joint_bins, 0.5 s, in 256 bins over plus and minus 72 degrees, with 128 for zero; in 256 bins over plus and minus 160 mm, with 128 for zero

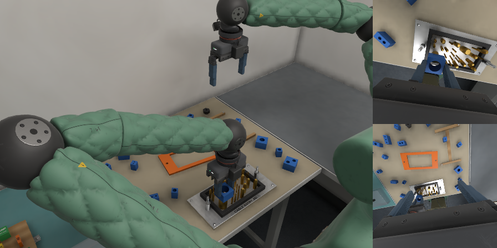R joints 126 40 -94 109 -58 98 -110, 633 -108 1142, 0 0 -100, 0 -100 0, 110. L joints 132 34 -116 141 113 -65 94, 443 57 898, 0 0 -100, 0 -100 0, 40. Torso joints 458. Camera -22 534 1653, 64 -47 -61, -60 -80 -1

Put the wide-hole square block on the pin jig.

128 128 128 128 128 128 128 255 126 128 127 128 126 129 128 72 128
